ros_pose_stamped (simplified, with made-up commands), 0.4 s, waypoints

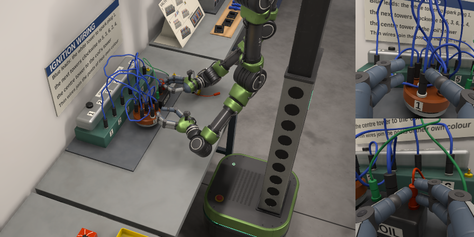R 486 69 80, 94 35 2, 35 -93 5, 3, tips 0 -12 143, 12 8 146, -12 7 146. L 394 318 136, 98 -10 16, -10 -99 0, 28, tips 0 23 146, 12 -22 147, -12 -22 147. Base. Camera -205 1598 1420, 28 -68 -68, -93 -38 0
right_pose: {position: {x: 0.4856, y: 0.0688, z: 0.0803}, orientation: {x: -0.685, y: -0.143, z: -0.706, w: 0.110}}
right_gripper: {position: 0.0027}
right_thumb: {thumb_x: 0.0000, thumb_y: -0.0121, thumb_z: 0.1431}
right_index: {index_x: 0.0115, index_y: 0.0078, index_z: 0.1462}
right_middle: {middle_x: -0.0115, middle_y: 0.0075, middle_z: 0.1457}
left_pose: {position: {x: 0.3943, y: 0.3175, z: 0.1362}, orientation: {x: 0.648, y: -0.035, z: 0.760, w: 0.039}}
left_gripper: {position: 0.0277}
left_thumb: {thumb_x: 0.0000, thumb_y: 0.0229, thumb_z: 0.1457}
left_index: {index_x: 0.0115, index_y: -0.0217, index_z: 0.1465}
left_middle: {middle_x: -0.0115, middle_y: -0.0220, middle_z: 0.1467}
base: {forward: 0.0000, left: 0.0000, turn_left: 0.000}

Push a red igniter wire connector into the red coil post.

right_pose: {position: {x: 0.4843, y: 0.0678, z: 0.0675}, orientation: {x: -0.687, y: -0.143, z: -0.704, w: 0.110}}
right_gripper: {position: 0.0000}
right_thumb: {thumb_x: 0.0000, thumb_y: 0.0099, thumb_z: 0.1311}
right_index: {index_x: 0.0115, index_y: -0.0122, index_z: 0.1362}
right_middle: {middle_x: -0.0115, middle_y: -0.0113, middle_z: 0.1357}
left_pose: {position: {x: 0.3939, y: 0.3173, z: 0.1365}, orientation: {x: 0.648, y: -0.034, z: 0.760, w: 0.039}}
left_gripper: {position: 0.0274}
left_index: {index_x: 0.0115, index_y: -0.0211, index_z: 0.1464}
